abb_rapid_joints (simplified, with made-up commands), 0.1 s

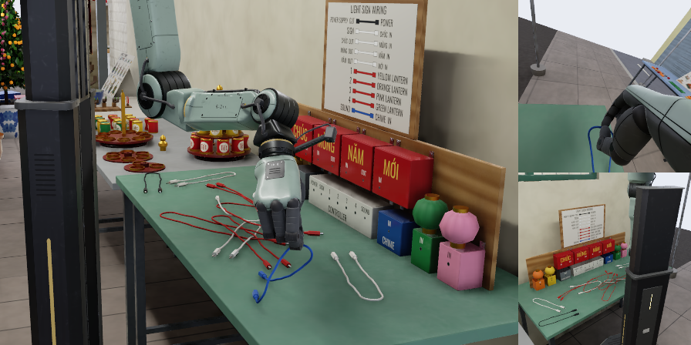R joints 47 4 93 -25 -68 62, 400 -431 130, 20 -3 -98, -20 -98 -1, 0, tips 22 47 129, 25 61 131, 8 54 75, -14 52 67. Torso joints 834. Base. Camera 313 -1598 546, 1 97 -23, 100 -1 2
MoveAbsJ [46.8,4.1,93.3,-25.1,-68.3,62.0], v10, fine, tool0;
g_MoveTo 0.0;
Set_thumb [21.8,46.6,129.2];
Set_index [25.2,61.4,131.2];
Set_middle [8.3,54.2,75.3];
Set_ring [-13.6,52.2,67.1];
Set_torso [834.0];
Set_base [0.0,0.0,0.0];

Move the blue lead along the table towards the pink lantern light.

MoveAbsJ [47.1,9.0,80.6,-26.9,-60.8,65.8], v600, fine, tool0;
Set_thumb [26.1,68.5,115.3];
Set_index [30.4,40.7,115.4];
Set_middle [8.2,53.8,75.0];
Set_ring [-13.5,52.2,67.1];
